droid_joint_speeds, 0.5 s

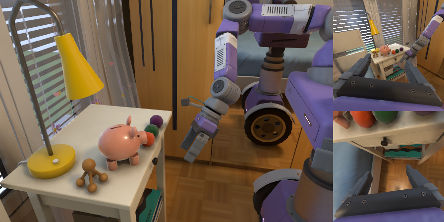R joints 9 80 32 107 37 -40 117, 471 105 51, 45 38 -81, 27 -92 -28, 94. L joints 89 27 -3 133 62 88 -19, 220 371 284, 89 -45 -7, -45 -83 -33, 94. Torso joints 136. Camera 393 712 516, 20 -86 -46, -97 -22 -2

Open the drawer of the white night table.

[-0.14, 0.23, 0.21, 0.04, -0.10, -0.74, 0.35, 0.00, 0.00, 0.01, 0.00, 0.00, 0.00, 0.00, 0.00, 0.00, 0.002]
